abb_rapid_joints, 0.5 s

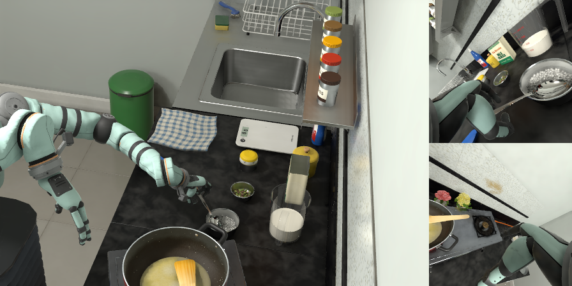R joints 155 76 -109 97 142 -123 121, 462 -274 485, -1 1 -100, 79 -61 -1, 81, tips 13 -10 103, 18 89 104, 3 90 105. L joints 57 44 -45 84 55 -111 127, 629 300 59, 15 6 -99, -63 -77 -14, 14, tips 14 -21 90, 14 -58 92, 5 -37 62. Torso joints 234. Camera 841 -1091 1380, -10 78 -61, 98 17 6
T_ROB_R: MoveAbsJ [154.8,75.8,-108.9,96.8,141.8,-122.9,120.7], vmax, fine, tool0;
T_ROB_R: g_MoveTo 80.6;
T_ROB_R: Set_thumb [12.6,-10.3,103.3];
T_ROB_R: Set_index [17.8,89.0,104.3];
T_ROB_R: Set_middle [3.4,89.6,105.3];
T_ROB_L: MoveAbsJ [57.2,44.5,-44.8,83.8,54.9,-111.0,126.9], vmax, fine, tool0;
T_ROB_L: g_MoveTo 13.7;
T_ROB_L: Set_thumb [14.1,-21.0,90.4];
T_ROB_L: Set_index [14.1,-57.7,91.8];
T_ROB_L: Set_middle [5.4,-36.9,62.2];
Set_torso [233.6];

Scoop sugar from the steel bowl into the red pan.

T_ROB_L: MoveAbsJ [59.7,47.7,-47.0,80.7,56.5,-97.5,102.8], vmax, fine, tool0;
T_ROB_L: g_MoveTo 13.8;
T_ROB_L: Set_thumb [13.6,-20.3,90.8];
T_ROB_L: Set_index [13.7,-58.0,91.7];
T_ROB_L: Set_middle [5.4,-37.0,61.9];
